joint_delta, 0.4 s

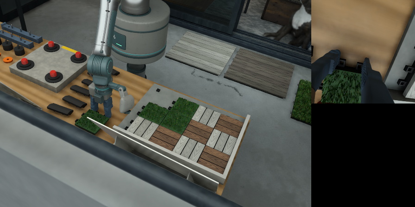R joints -36 60 82 8 38 14, 537 399 12, -3 8 -100, -28 95 9, 55. Torso joints 282. Base. Camera 1064 1111 919, -55 -48 -68, -71 70 8

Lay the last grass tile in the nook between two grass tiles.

R489455535499509513491 B500500500
